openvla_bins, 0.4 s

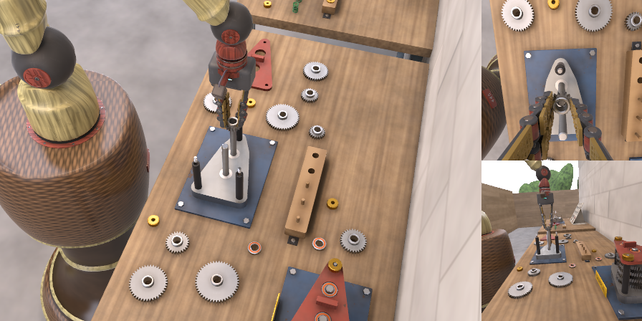R -18 -101 1322, 0 59 81, 96 22 -17, 25. Camera 2018, 0 -59 -80

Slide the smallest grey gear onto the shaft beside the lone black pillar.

127 144 150 128 128 128 30
